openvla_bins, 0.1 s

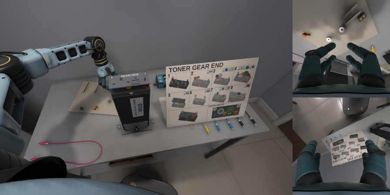R 319 -69 176, 0 61 80, -97 -20 15, 112, tips 19 -66 131, 19 66 131, -19 66 131, -19 -66 131. L -183 -60 673, 17 74 65, 73 -54 42, 26, tips 19 21 131, 19 -21 131, -19 -21 131, -19 21 131. Base. Camera 594, 0 -61 -80

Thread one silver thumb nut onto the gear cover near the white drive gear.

128 128 128 128 128 128 255 128 128 128 128 128 128 128 128 128 128 128 128 127 131 132 128 128 128 60 128 128 128 128 128 128 128 128 128 128 128 128 128 128 128
